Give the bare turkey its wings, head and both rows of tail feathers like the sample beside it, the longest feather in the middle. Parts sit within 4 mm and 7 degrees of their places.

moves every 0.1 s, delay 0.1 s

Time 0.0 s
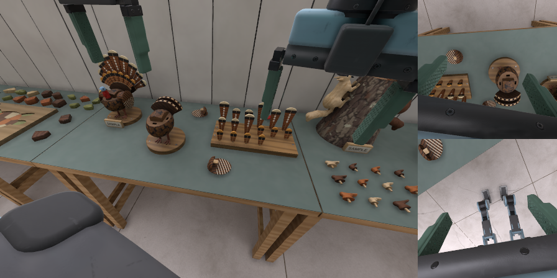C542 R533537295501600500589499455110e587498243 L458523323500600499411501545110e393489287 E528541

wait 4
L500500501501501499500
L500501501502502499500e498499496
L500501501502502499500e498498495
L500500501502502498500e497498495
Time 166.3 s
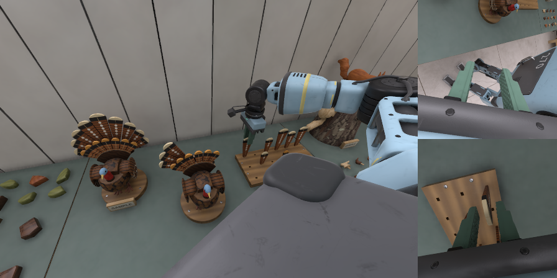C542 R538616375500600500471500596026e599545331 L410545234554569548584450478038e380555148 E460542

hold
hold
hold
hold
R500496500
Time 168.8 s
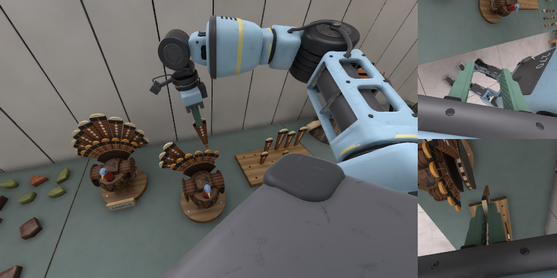C542 R487576351520598506471500596005e553522342 L410545234554570548584450478038e380555148 E460542

R486492488500499498500
R483491485501500498500
R479490479501500497500
R478491477500500497500
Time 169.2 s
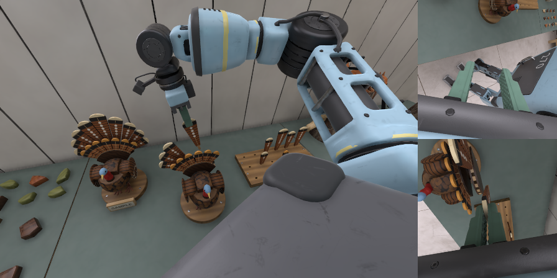C542 R480573344524597507471500596005e544519340 L410545234554570548584450478038e380555148 E460542

R481495481500500497500
R487501487
R494506493
R499507498500500500500
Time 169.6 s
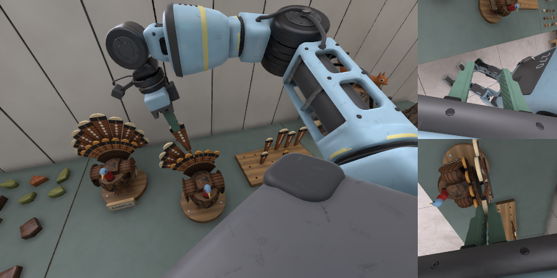C542 R474572338526596507471501596005e537518339 L410545235554569548584450478038e380555148 E460542

R501505500
hold
hold
hold
R500502500
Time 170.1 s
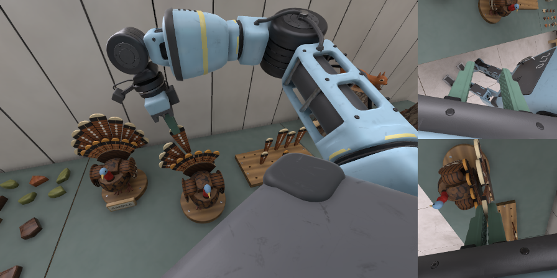C542 R474574338526596507471501596005e537518339 L410545234554569548584450478038e380555148 E460542

R501504501
R501505501
R501504501e500499500
R501504500e501499500
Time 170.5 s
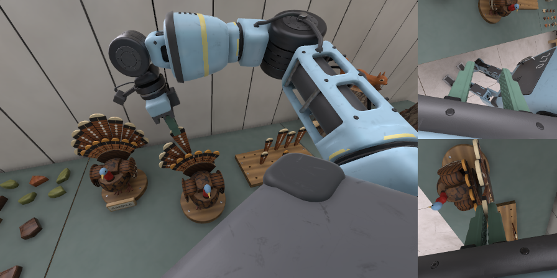C542 R475576338527596507471501596005e537519339 L410545235554569548584450478038e380555148 E460542

R501504500e501500501
hold
hold
hold
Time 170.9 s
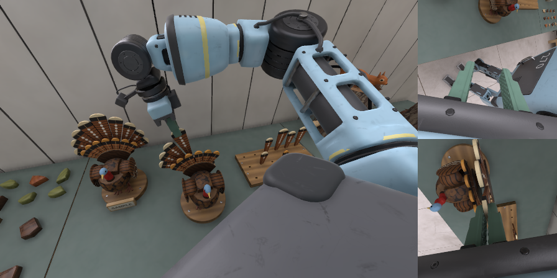C542 R475577338526596507471501596005e537519339 L410545234554569548584450478038e380555148 E460542

hold
R502505500
R503509501
R503510501
R502507501500500500512
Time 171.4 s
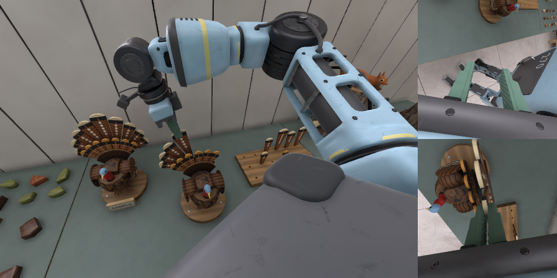C542 R475578338526596507471501596005e538520340 L410545234554569548584450478038e380555148 E460542

R501504500
hold
hold
hold
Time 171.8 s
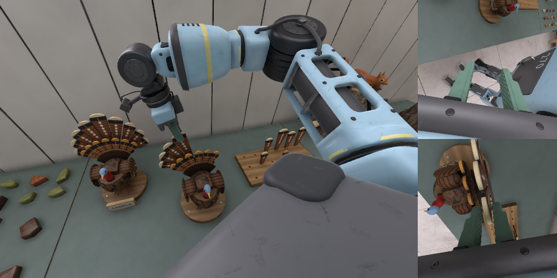C542 R476580338526596507471501596017e539521340 L410545234554569548584450478038e380555148 E460542

hold
R498494500
R497489499
R498486499
R502486501500500500503
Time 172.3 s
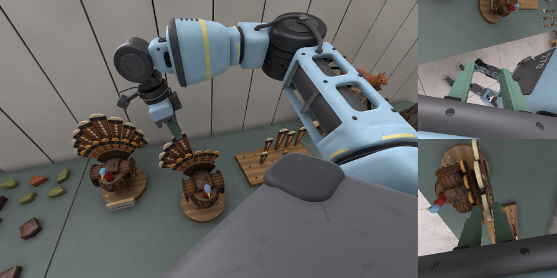C542 R475576338526596507471501596017e538519340 L410545234554569548584450478038e380555148 E460542

R512490507500500501500
R523496512500500502506e527497502
R535504516499500503500
R543509519499500503500
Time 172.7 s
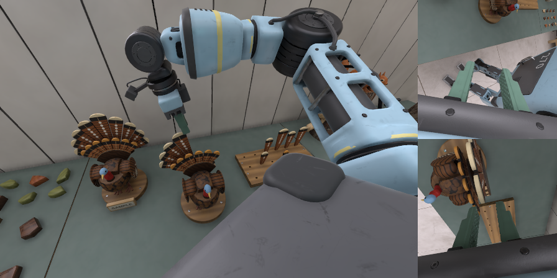C542 R482574342524597507471500596026e544518340 L410545234554569548584450478038e380555148 E460542

R546512521499500503500
R546513522499500503500
R546514521499501503500e548515495
R547514521499501503500e548516492
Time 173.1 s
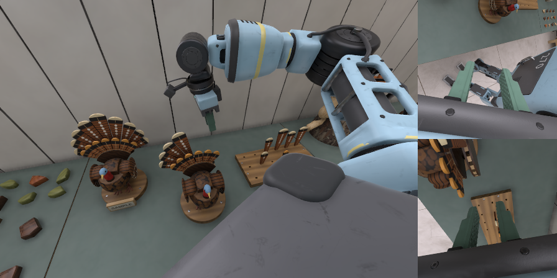C542 R504580352519598505471501596026e571526341 L410545234554569548584450478038e380555148 E460542

R547514521500500503500e546518489
R547515521499500503500e543519487
R546514520499500503500
R546513521499500503500
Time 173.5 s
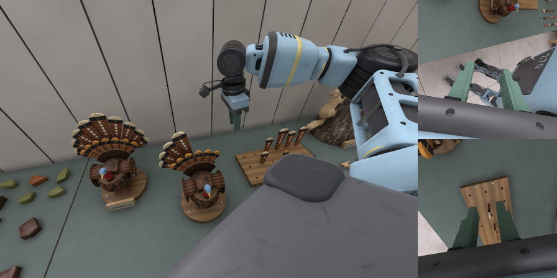C542 R522585360514599504471501596026e586532337 L411545234554569548584450478038e380555148 E460542

R546514521500500503500
R546514521500500503500
R546514520499500503500
R546514520499500503500
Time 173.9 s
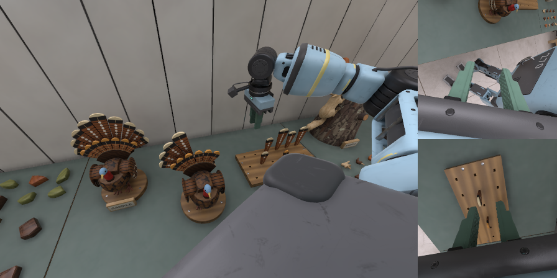C542 R544592371508600502471500596026e604543327 L411545234554569548584450478038e380555148 E460542

R546514521499500503500
R545514521499500503500
R545516520500500503500
R543516519500500503500
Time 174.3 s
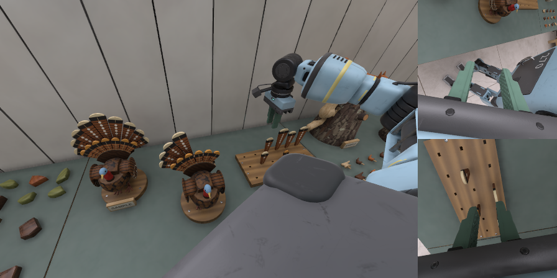C542 R561597379504600500471501596026e610547322 L411545234554569548584450478038e380555148 E460542

R538516517500500502500
R531517514500500502500
R520518509
R510518505
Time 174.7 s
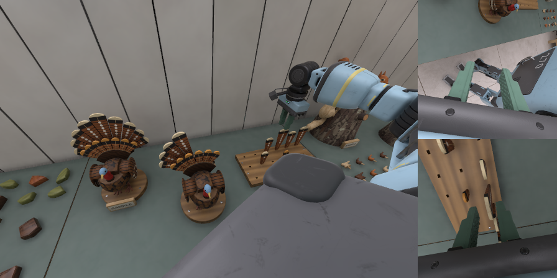C542 R576605386500600500471500596026e614549318 L411545234554569548584450478038e380555148 E460542

R504518503500500500500
R501516501
R500510500
hold
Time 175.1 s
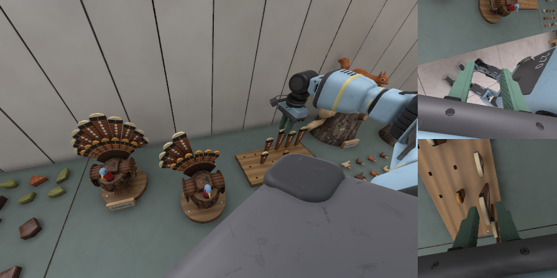C542 R578612387500600500471500596026e614549319 L411545234554569548584450478038e380555148 E460542

hold
hold
R500500500500500500474
hold
hold
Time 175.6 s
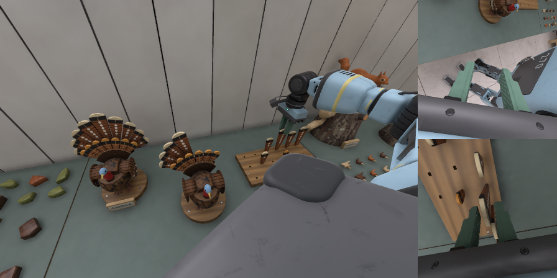C542 R578612387500600500471500596015e614549319 L411545234554569548584450478038e380555148 E460542

hold
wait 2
R500497500
R500491500
R499480500
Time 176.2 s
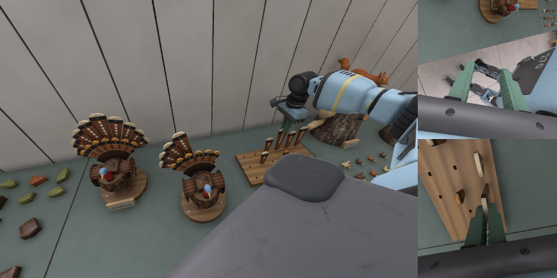C542 R578611387500600500471500596005e614549318 L411545234554569548584450478038e380555148 E460542

R498467499
R495457496
R490453492
R482454486
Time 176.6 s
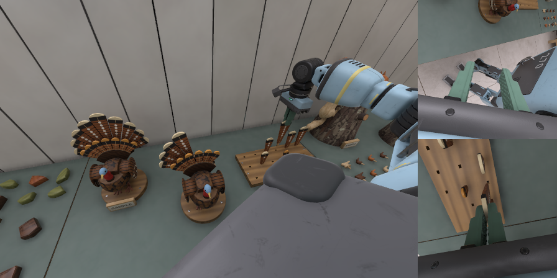C542 R577596386500600500471500596005e614548318 L411545234554569548584450478038e380555148 E460542

R473458481
R467468476
R461478472
R458485470
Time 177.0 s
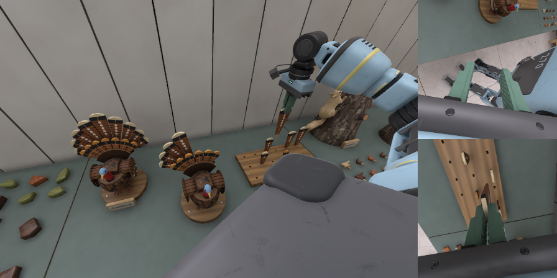C542 R567581378500600501471500596005e613547320 L411545234554569548584450478038e380555148 E460542

R457488471
R456490472
R453490472
R452490474e480486517
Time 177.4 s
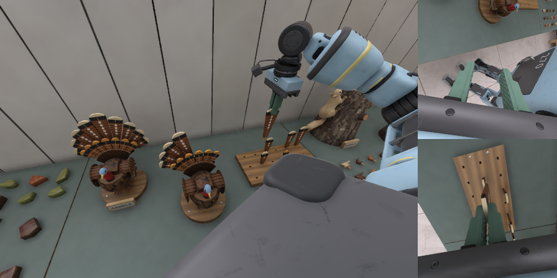C542 R548575365500600500471500596005e609544323 L411545234554570548584450478038e380555148 E460542

R452490476e476482517 Le500500500
R452490479e472480518
R453491481
R456489484
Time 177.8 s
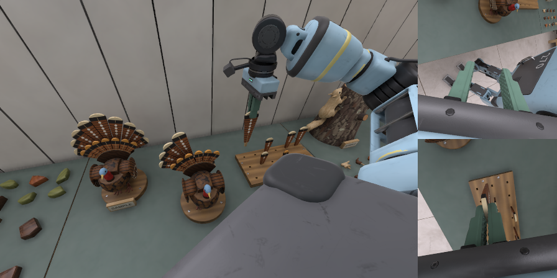C542 R526570353501600500471500596005e595535333 L411545234554570548584450478038e380555148 E460542

R462492487
R470494491
R477496494
R480496495
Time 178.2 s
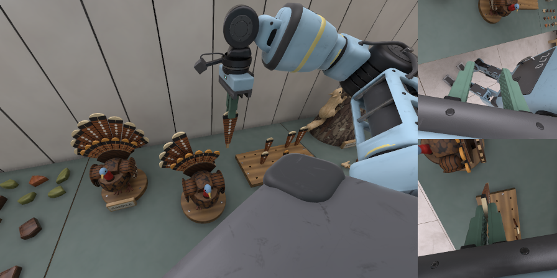C542 R512567348501600500471500596005e586531337 L411545234554570548584450478038e380555148 E460542

R478496494
R472495493e477487505
R465495491
R464496490
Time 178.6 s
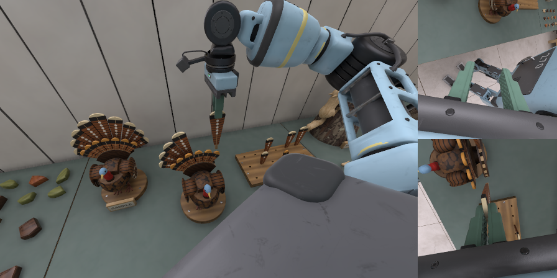C542 R499565345500600500471500596005e573525340 L410545234554570548584450478038e380555148 E460542

R469501491
R478504495
R488508497
R496509499
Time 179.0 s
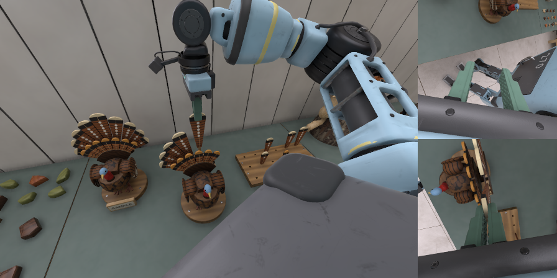C542 R488566342501600500471500596005e564524341 L410545234554569548584450478038e380555148 E460542

R499505500
R500502500
hold
hold
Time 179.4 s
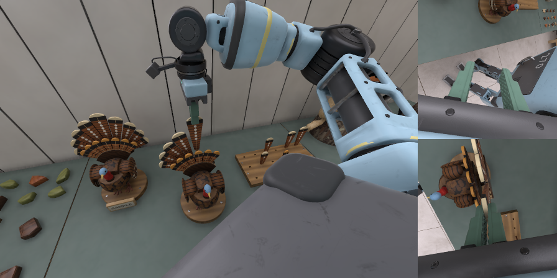C542 R487568341500600500471500596005e563525342 L410545234554569548584450478038e380555148 E460542

hold
R500502500
R500504500
R500506500
R500507500
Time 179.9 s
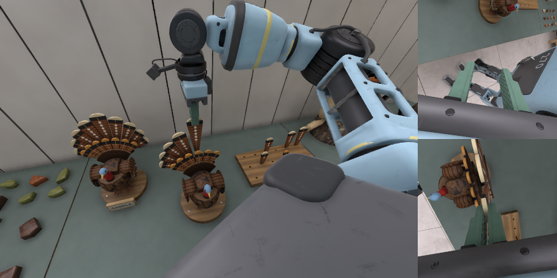C542 R487569341500600500471500596005e564526342 L410545234554569548584450478038e380555148 E460542

hold
hold
hold
R500505500
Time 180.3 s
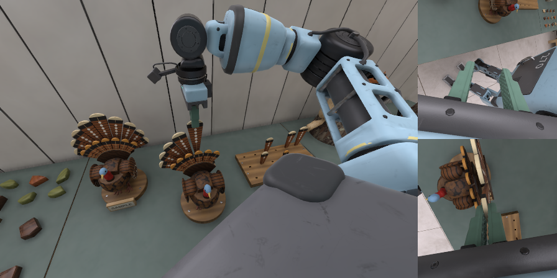C542 R487571341500600500471500596005e564526342 L410545234554569548584450478038e380555148 E460542

R500510500
R500510500
R500507500500500500512
R500504500
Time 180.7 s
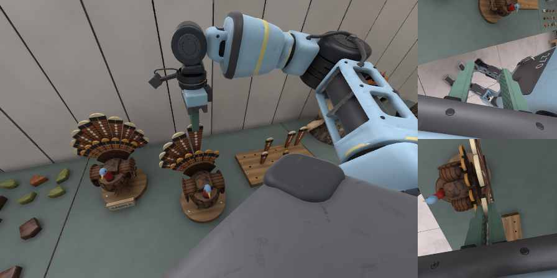C542 R487574341500600500471500596005e564527342 L410545234554569548584450478038e380555148 E460542

hold
hold
hold
hold
